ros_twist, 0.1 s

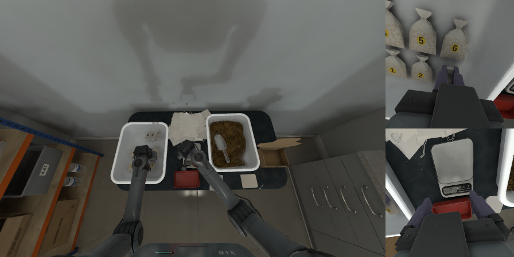R 391 30 127, 0 0 -100, 0 -100 0, 94. L 393 279 52, 1 0 -100, 5 -100 0, 16. Base. Head 0 66. Camera 219 0 962, 41 0 -91, 0 -100 0

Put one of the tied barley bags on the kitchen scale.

right_twist: {linear: {x: 0.000, y: 0.000, z: 0.000}, angular: {x: 0.00, y: 0.00, z: 0.00}}
right_gripper: {position: 0.094}
left_twist: {linear: {x: 0.001, y: 0.000, z: 0.029}, angular: {x: 0.00, y: 0.00, z: 0.00}}
left_gripper: {position: 0.009}
cmd_vel: {linear: {x: 0.000, y: 0.000}, angular: {z: 0.00}}
head: {pan: 0.00, tilt: 0.00}
